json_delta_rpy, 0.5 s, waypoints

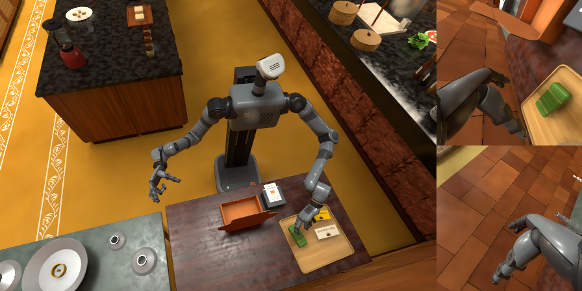R 504 -497 478, 76 63 14, 63 -77 7, 96, tips 17 -13 122, 29 106 123, 6 107 125, -13 40 67. L 684 176 179, 55 16 -82, -33 95 -3, 96, tips 17 13 122, 29 -106 123, 6 -107 125, -13 -40 67. Base. Camera 882 -341 1419, -52 9 -85, 13 99 2

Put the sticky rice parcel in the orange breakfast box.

{"right": {"position": {"x": -0.8, "y": -0.1, "z": -0.2}, "thumb": {"thumb_x": 0.0, "thumb_y": 0.3, "thumb_z": 0.1}, "ring": {"ring_x": 0.2, "ring_y": 0.0, "ring_z": -0.1}}, "left": {"position": {"x": -2.7, "y": 3.4, "z": -16.0}, "rotation": {"roll": 1.5, "pitch": 0.5, "yaw": -2.0}, "thumb": {"thumb_x": 0.0, "thumb_y": -0.3, "thumb_z": 0.1}, "index": {"index_x": 0.0, "index_y": 0.1, "index_z": 0.0}, "middle": {"middle_x": 0.0, "middle_y": 0.1, "middle_z": 0.0}, "ring": {"ring_x": 0.2, "ring_y": 0.7, "ring_z": 0.2}}}
